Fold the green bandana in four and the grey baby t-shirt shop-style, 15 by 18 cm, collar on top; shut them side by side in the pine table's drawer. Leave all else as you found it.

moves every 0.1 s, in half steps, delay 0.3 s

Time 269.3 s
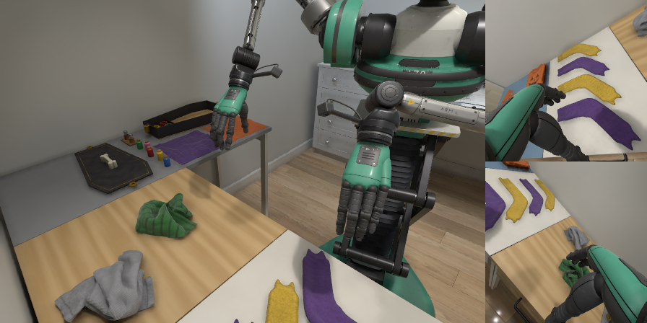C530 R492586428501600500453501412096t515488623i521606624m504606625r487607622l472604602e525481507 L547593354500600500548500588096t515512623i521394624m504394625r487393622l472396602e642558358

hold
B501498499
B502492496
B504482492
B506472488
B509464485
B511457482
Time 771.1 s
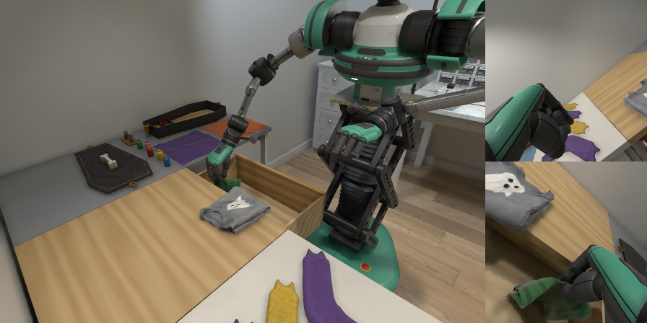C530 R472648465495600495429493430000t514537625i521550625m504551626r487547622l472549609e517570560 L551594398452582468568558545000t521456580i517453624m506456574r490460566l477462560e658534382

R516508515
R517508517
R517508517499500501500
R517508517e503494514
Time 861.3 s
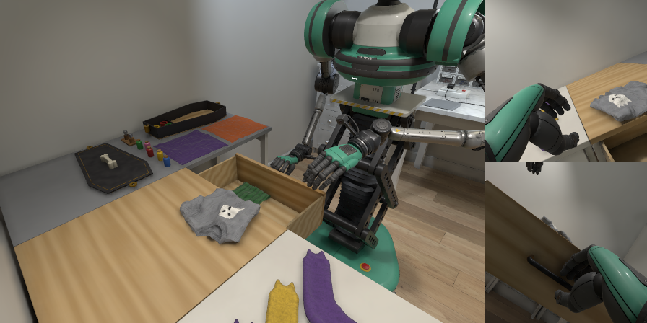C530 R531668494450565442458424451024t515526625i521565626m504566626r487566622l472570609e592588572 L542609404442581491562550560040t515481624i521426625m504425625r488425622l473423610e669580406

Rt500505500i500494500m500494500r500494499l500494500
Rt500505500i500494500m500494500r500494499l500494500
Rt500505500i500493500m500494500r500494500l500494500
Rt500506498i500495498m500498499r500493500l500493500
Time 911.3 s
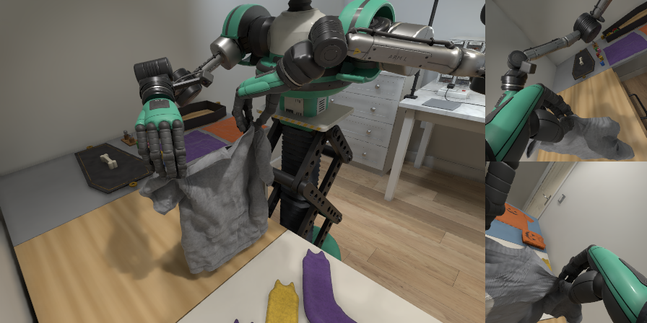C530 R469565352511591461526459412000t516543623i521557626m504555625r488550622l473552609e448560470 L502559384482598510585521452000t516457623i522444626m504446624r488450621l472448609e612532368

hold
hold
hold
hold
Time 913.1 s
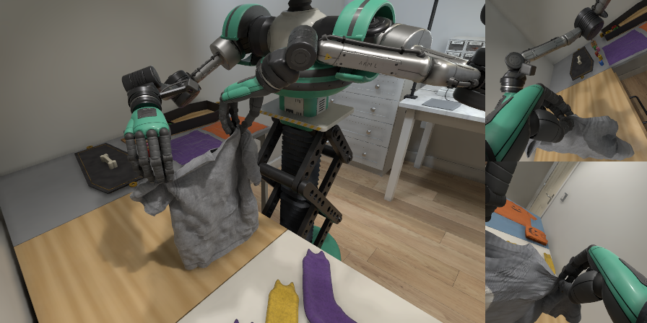C530 R460571358512592462529460413000t516543623i521557626m504555625r488550622l473552609e445563476 L494564391485598509586518451000t516457623i522444626m504446624r488450621l472448609e603535364

R479522521 L479520524497500497500
R479522521 L476520524497500497500
R478524523503500500500 L476522524499500496500
R478522523 L475522526497500494500
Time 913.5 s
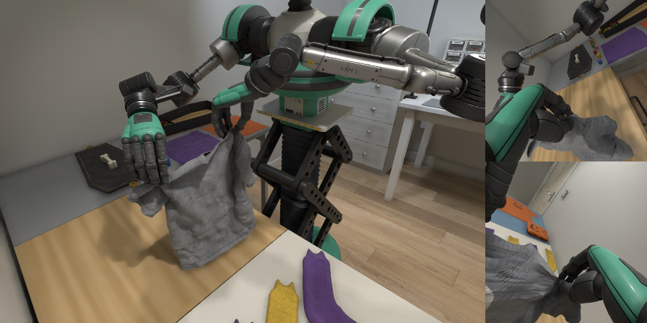C530 R456576363512592463529461413000t516543623i521557626m504555625r488550622l473552609e443565482 L489568396488599507586514451000t516457623i522444626m504446624r488450621l472448609e595539362

R478524523 L476524527
R478524523 L475524526496500496500
R479524524501500501500 L476526524e460506498
R479526524 L475526526497500494500
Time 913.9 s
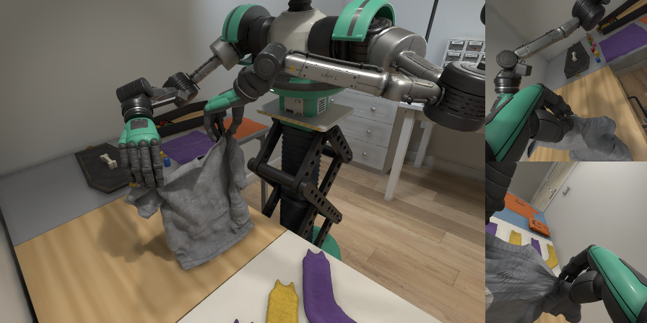C530 R452580367512592464529462412000t516543623i521557626m504555625r488550622l473552609e442566485 L485572400491599506586511450000t516457623i522444626m504446624r488450621l472448609e590541361

R478526523 L476528527
R478526523 L476528527497500497500
R479526521 L475530526497500497500
R479526521499500499500 L475530526497500494500
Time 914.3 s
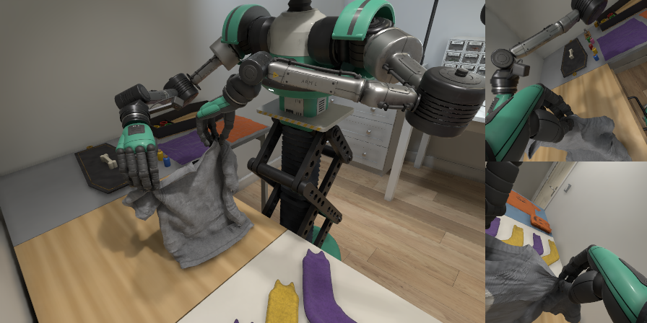C530 R447586372511593464529462412000t516543623i521557626m504555625r488550622l473552609e441568490 L480578405494600504587507450000t516457623i522444626m504446624r488450621l472448609e582542360

R478528523 L475530526497500494500
R478528523 L476532524496500496500
R478530523 L476532527497500497500
R479530524497500500500 L476532527497500497500
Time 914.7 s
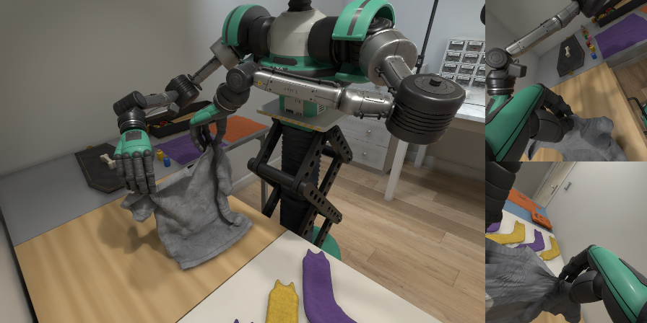C530 R443591376512592464529462412000t516543623i521557626m504555625r488550622l473552609e441570495 L475584411497600502587503450000t516457623i522444626m504446624r488450621l472448609e573545361

R479530524 L473534527499500496500
R476530524497500500500 L473536527499500496500
R476530524 L473536527497500497500
R476532524496500499500 L473536527497500497500
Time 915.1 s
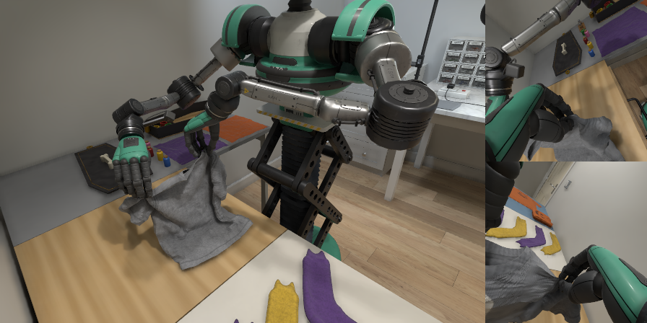C530 R439597381512592462529461413000t516543623i521557626m504555625r488550622l473552609e442572499 L470590416500600500587500450000t516457623i522444626m504446624r488450621l472448609e565548362

R478532526 L473536527497500497500e461508515
R478532526496500499500 L475536529497500497500
R478532526 L476534527497500497500
R476532524496500499500 L476536527497500494500
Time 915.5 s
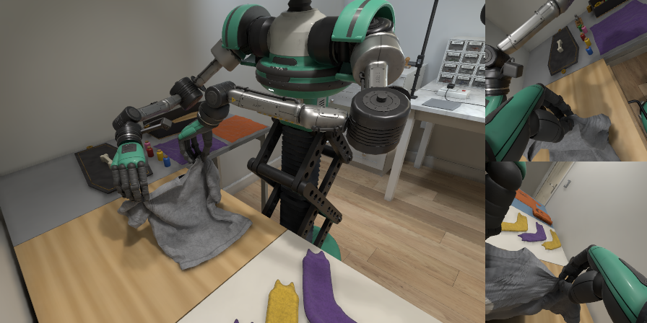C530 R434603386513591460528458414000t516543623i521557626m504555625r488550622l473552609e443574504 L465598421503600498587496450000t516457623i522444626m504446624r488450621l472448609e557552365

R478530523 L475536526
R478532523496500499500 L475536526497500497500
R479530521496500499500 L476534524497500497500
R480530523496500499500 L476532524499500496500
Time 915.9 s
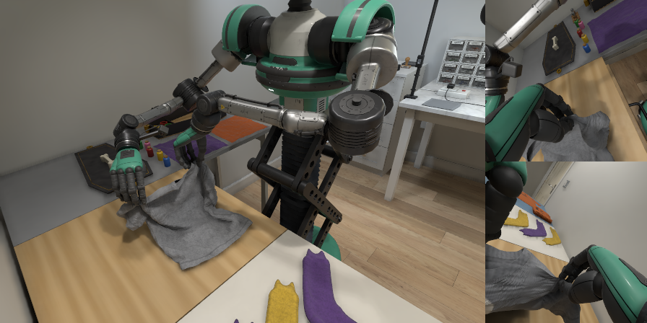C530 R429610390514590458528456415000t516543623i521557626m504555625r488550622l473552609e445577507 L460605426506600496586493450000t516457623i522444626m504446624r488450621l472448609e549554369

R480528523496500499500 L476532524499500496500
R480530523496500499500 L476534524497500497500
R480528520496500499500 L478534523497500497500
R482528519496500499500 L478532523497498497500
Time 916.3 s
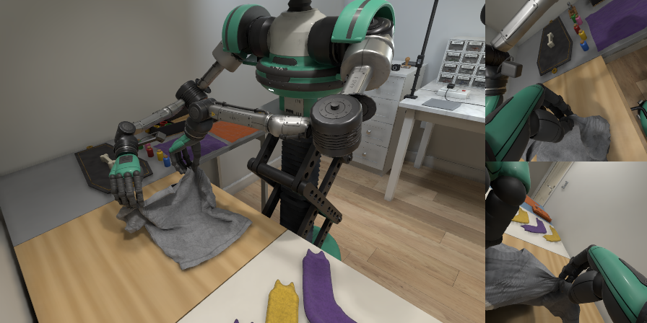C530 R425616395514588455528453416000t516543623i521557626m504555625r488550622l473552609e446579509 L455612431509599495586490450000t516457623i522444626m504446624r488450621l472448609e542557374

R483528520496500499500 L480530523497498497500
R483528520496500499500 L482530521497500497500
R482526519496500499500 L482528519
R483526517496500499500 L483528517499500499500
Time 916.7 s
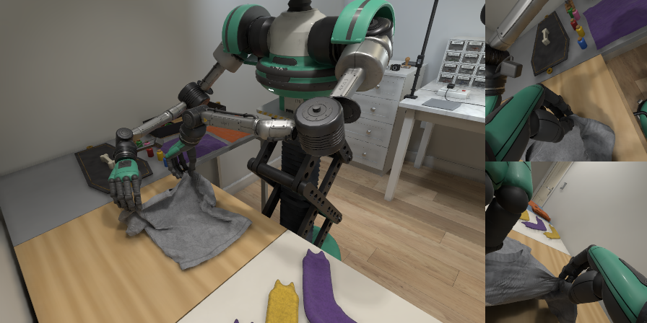C530 R421622399516586452527450418000t516543623i521557626m504555625r488550622l473552609e449581510 L450620437512599493586486451000t516457623i522444626m504446624r488450621l472448609e535560381

R486522514496500499500 L485524516499500499500
R490518513 L487520513500500497500
R492514511497500500500 L490514510
R493510507 L494510509499500499500
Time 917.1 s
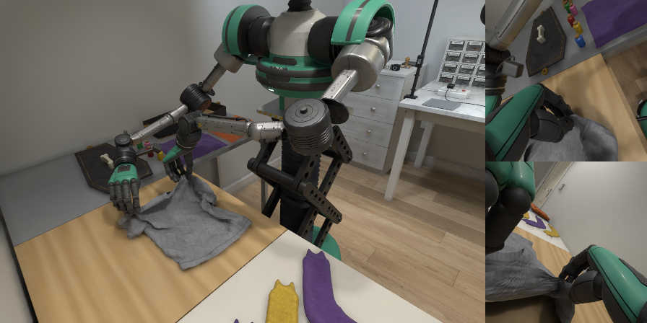C530 R417627402516585450526447419000t516543623i521557626m504555625r488550622l473552609e450582509 L447625440514599492586484451000t516457623i522444626m504446624r488450621l472448609e531562385

L497506503
hold
hold
hold
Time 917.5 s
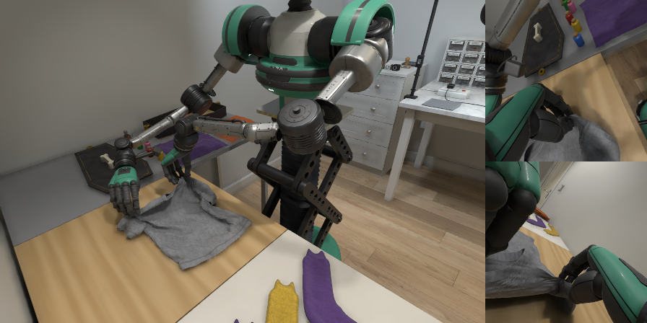C530 R416630404517584448526446420000t516543623i521558626m504555625r488550622l473552609e451583509 L445628442515598491585483451000t516457623i522444626m504446624r488450621l472448609e529563389

hold
R499502501499500499500 L500502503
R499504504 L497506506
R496508507499498499500 L494510509499502499500
R494510509497498500500 L492512509
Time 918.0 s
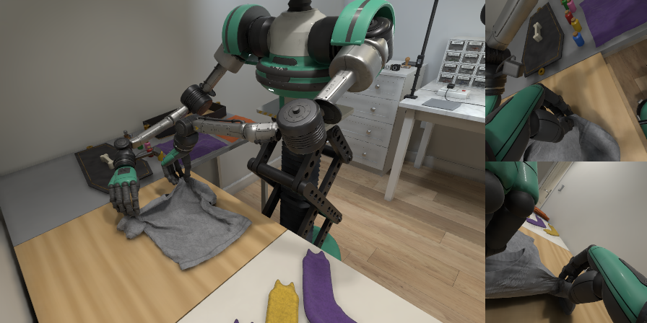C530 R416630404517584448526446420000t516543623i521558626m504555625r488550622l473552609e451583508 L445628441515598491585483451000t516457623i522444626m504446624r488450621l472448609e529563389

R492512509496496499500 L492514509500502497500
R493516510496496499500 L492516509500504497500
R493514510496496499500 L492516509497504497500
R494514509496498499500 L492514509497504497500
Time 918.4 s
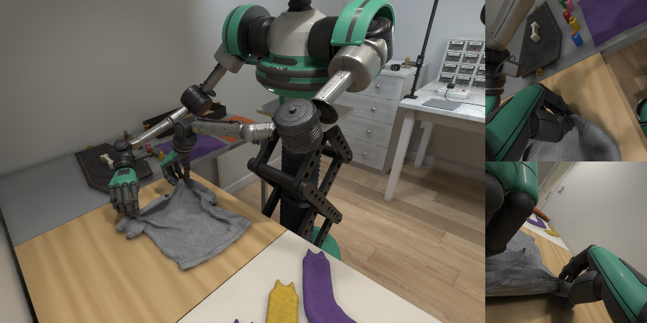C530 R415631405518583447527444422000t516543623i521558626m504555625r488550622l473552609e451583508 L444631443516598490585482450000t516457623i522444626m504446624r488450621l472448609e527564391

R494512509494498497500 L493514507
R496514507494496497500 L493514507499502499500
R499514507494496497500 L494516506499502499500
R499514507496496499500 L496514507499504499500
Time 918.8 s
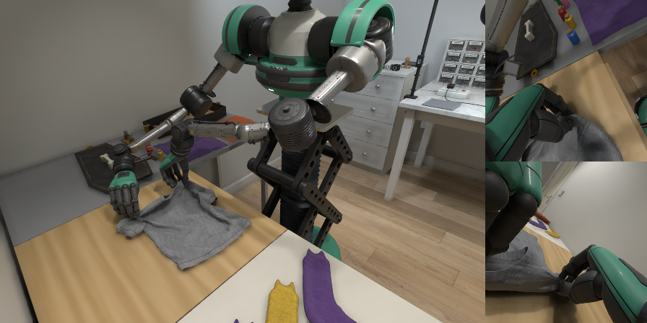C530 R413634407520581445528441424000t516544623i521558626m504555625r488550622l473552609e451583505 L442634444518598489583479448000t516457623i522444626m504446624r488450621l472448609e525564395

R497512506496498499500 L497512506499504499500
R499508504496498499500 L497510503499502499500
R500506503496498499500 L499508501500502497500e492494509
R500504503 L499506501
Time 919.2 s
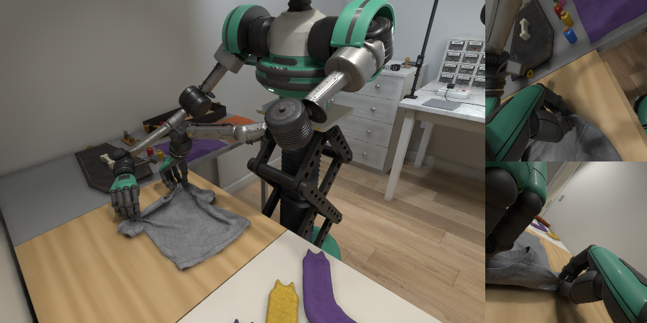C530 R413637409523578442529438427000t516544623i521558626m504555625r488550622l473552609e451582501 L441637446519597488582478447000t516457623i522444626m504446624r488450621l472448609e523565398

hold
hold
hold
hold
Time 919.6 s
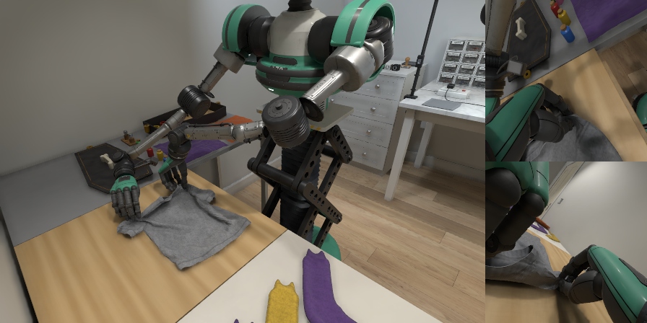C530 R413638409524577441529436429000t516544623i521558626m504555625r488550622l473552609e450581498 L440638446520597487581476446000t516457623i522444626m504446624r488450621l472448609e522564400

R500498500 L500498500
R500496500t500509496i500490497m500497499r500502500l499502500 L500496500t500491496i499508497m500502499r499498500l500498500
R500494500t499496500i500500499m500505500r500509500l499509501 Lt499504500i499499499m500495500r499491501l500491500
Rt499486501i500507499m500510500r500509499l499512500 L500496500t499513502i499493500m500490501r500486500l501490500
R500496500t499484502i499509500m500511501r500512500 L500496500t499515502i499492500m500490501l500489500
R500496500m500506500l500508500 L500494500l500493500
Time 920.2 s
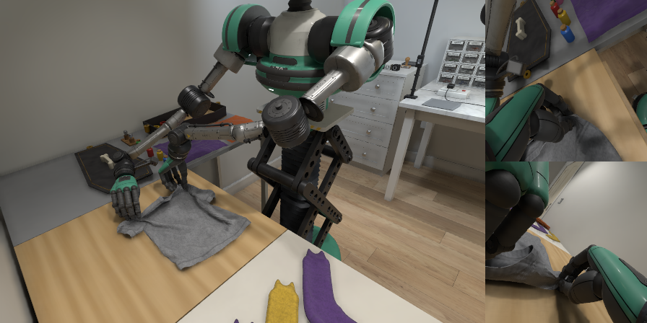C530 R413638409524577441529436429000t516544623i521558626m504555625r488551622l473552609e450581498 L440638446520597487581476446000t516457623i522444626m504446624r488449621l472448609e522564400

R500496503t500495500i500502500m500502500 L501494499t500504500m500498500l500495500
R499496504t500499500r500502500l501503500 L501494499
R497492506 L500490500
R496488507503500500500 L500486500500500503500
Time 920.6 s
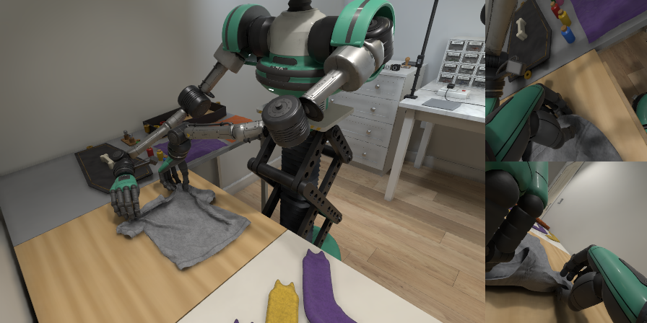C530 R413637409524577441529436429022t515529624i521565626m504565625r488564621l472565609e450581499 L440637446520597487581476446019t515470625i521436625m504436625r488436621l472435609e522564400

R494486511504500501500t500501500 L500480500501500504500
R495484514504500501500t500498500i500503500m500503500r500503500l500503500 L501478499501500504500t500503500i500497500m500497500r500497500l500497500
R493482516506502503500e493500538 L503472500503496506500
R490478516509506503500 L507468496504490507500
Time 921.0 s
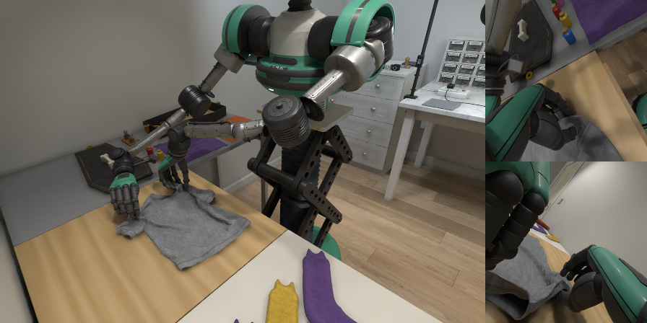C530 R412636410524577441529437428023t515528624i521565625m504565625r488566621l473568609e450581501 L441636446519597487581477446020t515471624i521436625m504435625r488436621l473433609e522564399

R490474519509510503500 L514458489506484508500
R489470520510512504500 L521452481507480510500
R489470520510512504500 L528452474506480511500
R489470517511512503500t500497500i500503500m500502500r500503500l500503500 L534456468506480511500t500503500i500497500m500497500r500497500l500497500
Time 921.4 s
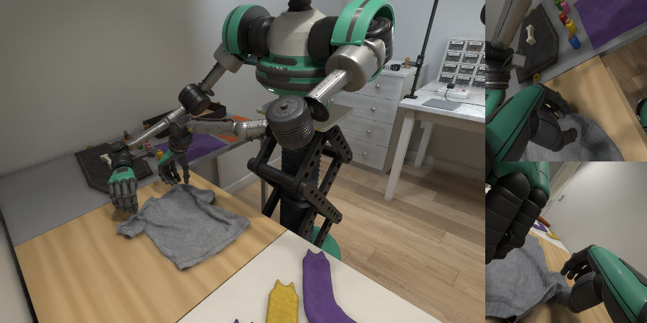C530 R411633413521580445529441425027t515526624i521568625m504568625r488568621l473570609e449581508 L441630446516598490583481448026t515473624i521433625m504433625r488433621l473430609e524563394

R492474517511512503500t500496500i500504500m500504500r500504500l500504500 L535466467504478510500t500507500i500493500m500493500r500493500l500493500
R493478516510512504500t500496500 L538478467503476508500e548498460
R495480514509512503500i500502500 L539486466502472507500r500496500
R495482514507512501500 L541490464500470506500
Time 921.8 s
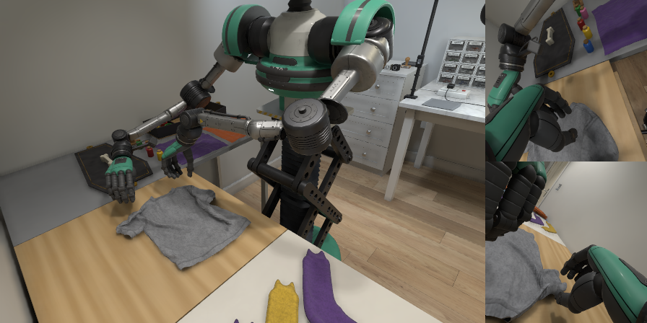C530 R408627417515585449524447419029t515525624i521569625m504569625r488569621l473571609e449581518 L446621441509600495591490459027t515474624i521432625m504432625r488432621l472429609e532562384

R495482514507512501500 L545492460500470506500
R497484514507512501500 L548494457500470506500
R499482513507512501500 L550492451500470506500
R497484511507512501500 L555494450501470504500
